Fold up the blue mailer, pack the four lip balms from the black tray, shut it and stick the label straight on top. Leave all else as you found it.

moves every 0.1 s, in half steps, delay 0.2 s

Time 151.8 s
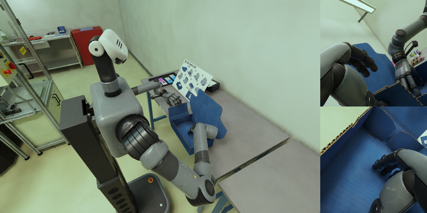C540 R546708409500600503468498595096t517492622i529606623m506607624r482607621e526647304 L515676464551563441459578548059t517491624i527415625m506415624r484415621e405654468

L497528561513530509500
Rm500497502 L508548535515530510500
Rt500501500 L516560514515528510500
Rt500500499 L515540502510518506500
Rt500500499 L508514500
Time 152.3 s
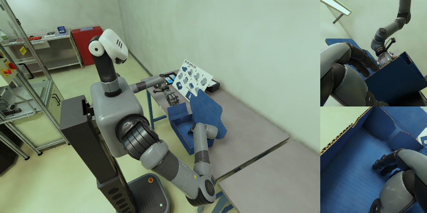C540 R546708409500600503468498595096t517492622i529606623m506607624r482607621e526647304 L513685479529573438469568566060t517491624i527415625m506415624r484415621e422649478

Rt499500500 L500504500502500501500
R496520495494498500500
L502500501
Rm500497501 L504500501
L509500489
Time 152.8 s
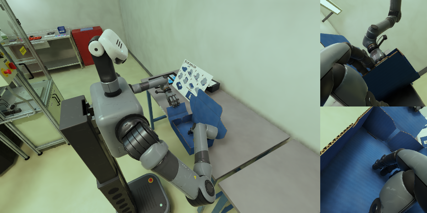C540 R547708409501600503467497595096t518492622i529606623m506607625r482607621e526647304 L514689478525575439471566570060t517491624i527415625m506415624r484415621e428649479

L521496457e492506494
L531492433496500499500e490514488
Rt500501500 L532488429488500495500e498520480
L530490431483500492500e504524476
L531494435484500494500
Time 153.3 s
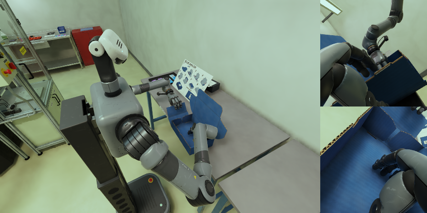C540 R546708409501600503468497595096t517492622i529606623m506607625r482607621e526647304 L518687468526574438472567568060t517491624i527415625m506415624r484415621e427650478

L530500437488500495500
L529506440493500496500
L524512445498500501500
L520514459512498505500
L515522471524498510500
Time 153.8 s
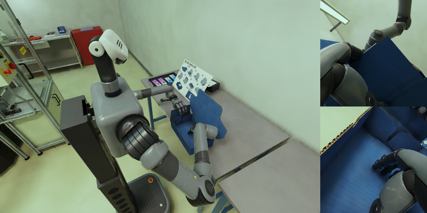C540 R547708409501600503467498594096t518492622i529606623m506607624r482607621e526647304 L526686450529565430475576561062t517493624i527414624m506415624r484415621e429656471

L510528478529500513500t500496500m500501500r500503500
R498520494 L510530483529500515500t500492500i499508501m500502500r500505500
Rm500497501 L507532488531500514500r500502500
L506532492531500514500r500501500
L506534492529500515500r500501500
